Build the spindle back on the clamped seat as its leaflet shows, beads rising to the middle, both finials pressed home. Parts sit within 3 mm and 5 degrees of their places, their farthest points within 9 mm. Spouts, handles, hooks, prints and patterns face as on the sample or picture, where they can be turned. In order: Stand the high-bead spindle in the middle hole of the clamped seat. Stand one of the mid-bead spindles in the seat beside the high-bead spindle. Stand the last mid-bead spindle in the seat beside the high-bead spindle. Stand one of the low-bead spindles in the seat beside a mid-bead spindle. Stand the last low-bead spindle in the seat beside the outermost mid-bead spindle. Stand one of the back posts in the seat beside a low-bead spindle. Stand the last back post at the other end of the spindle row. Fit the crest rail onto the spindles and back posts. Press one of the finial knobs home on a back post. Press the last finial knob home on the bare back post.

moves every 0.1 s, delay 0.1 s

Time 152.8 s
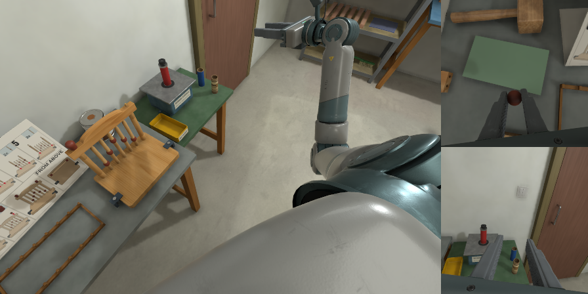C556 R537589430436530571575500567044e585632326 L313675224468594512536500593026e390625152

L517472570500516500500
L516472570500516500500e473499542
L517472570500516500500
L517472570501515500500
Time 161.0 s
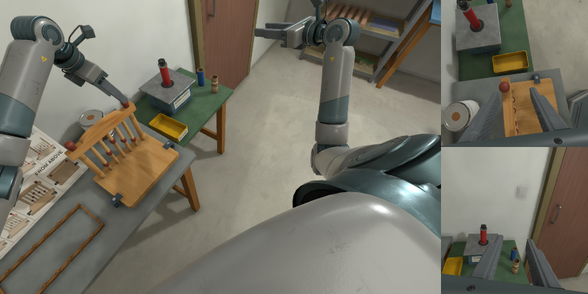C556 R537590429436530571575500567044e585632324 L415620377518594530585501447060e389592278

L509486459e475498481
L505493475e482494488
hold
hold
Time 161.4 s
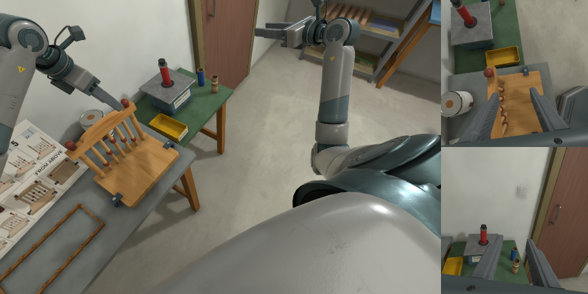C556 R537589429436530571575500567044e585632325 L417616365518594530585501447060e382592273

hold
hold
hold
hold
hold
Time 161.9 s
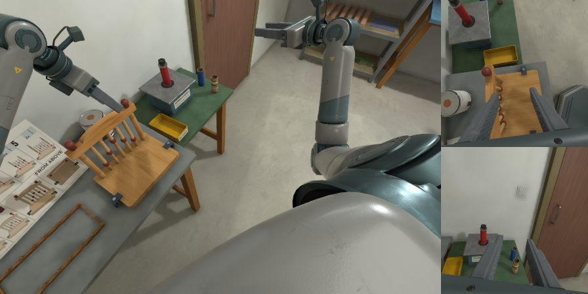C556 R537590429436530571575500567044e585632324 L418616364518594529584500446060e382592273

L499498498
hold
hold
hold
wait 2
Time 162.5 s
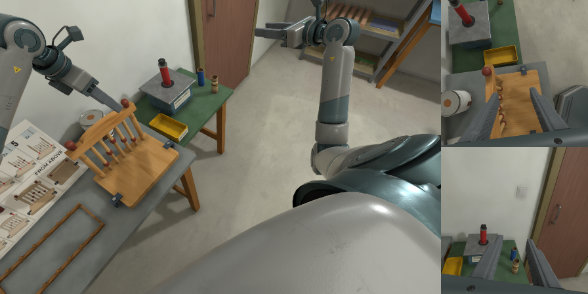C556 R537590429436530571575500567044e585632324 L417616364519594529584500446060e382592273

hold
hold
hold
hold
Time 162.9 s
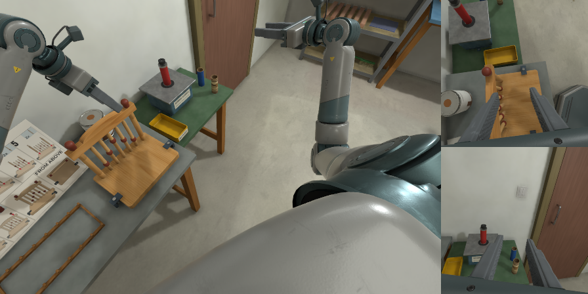C556 R537590429436530571575500567044e585632324 L417616364518594529584500446060e382592273

hold
hold
hold
hold
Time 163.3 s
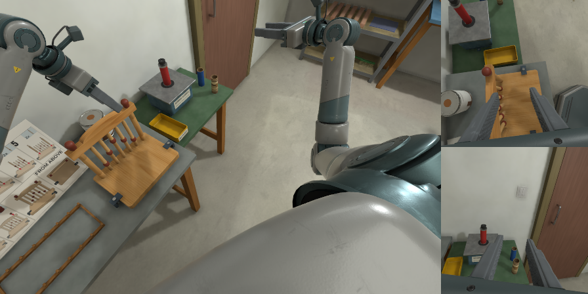C556 R537590429436530571575500567044e585632324 L417616364518594529584500446060e382592273

done
